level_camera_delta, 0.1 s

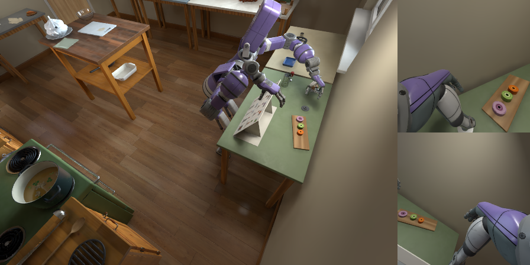R 327 736 719, 15 98 -9, 85 -17 -50, 96, tips 15 -12 123, 21 106 124, 4 106 125, -13 107 122. L 739 990 995, -27 90 -34, -79 0 62, 44, tips 15 -6 124, 15 -88 126, 6 -44 74, -10 -40 66. Base. Camera 1119, -7 81 58, 100 8 0

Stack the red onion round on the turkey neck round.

R500500500 L472520458500502500501t500500500i500500500m500500500r500500500 B500500500
